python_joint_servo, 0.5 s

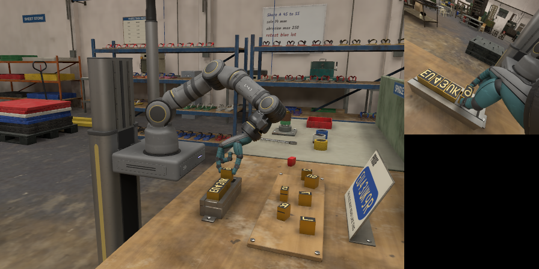R joints -14 53 -55 80 3 86 153, 404 -254 84, 0 -41 -91, -100 0 0, 16, tips 13 19 105, 12 57 105, 6 38 53. Torso joints 492. Base. Camera 650 -1090 385, -35 91 -22, 93 36 0
arm.servo_j([-0.250, 0.920, -0.954, 1.398, 0.052, 1.499, 2.662])
arm.gripper.move(0.016)
arm.move_thumb(0.013, 0.019, 0.105)
arm.move_index(0.012, 0.057, 0.105)
arm.move_middle(0.006, 0.038, 0.053)
torso.move(0.492)
base.move(0.000, 0.000, 0.000)

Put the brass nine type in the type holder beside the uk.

arm.servo_j([-0.227, 0.967, -0.932, 1.398, 0.065, 1.461, 2.666])
arm.gripper.move(0.001)
arm.move_thumb(0.015, 0.039, 0.099)
arm.move_index(0.016, 0.036, 0.099)
